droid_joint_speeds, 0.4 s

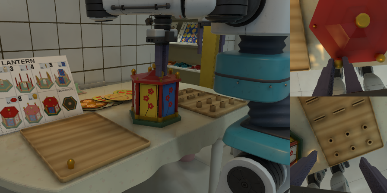R joints 118 67 -104 121 -75 95 -92, 368 -289 288, 0 0 -100, -56 -83 0, 100. L joints 89 26 -84 112 91 -96 86, 377 61 225, 0 0 -100, -1 -100 0, 20. Torso joints 393. Base. Camera -203 745 391, 67 -69 -28, -71 -70 1

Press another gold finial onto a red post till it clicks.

[0.00, 0.00, 0.00, 0.00, 0.00, 0.00, 0.00, 0.22, -0.08, 0.00, -0.06, 0.00, -0.10, 0.06, 0.00, 1.00, 0.000, 0.000, 0.000, 0.000]
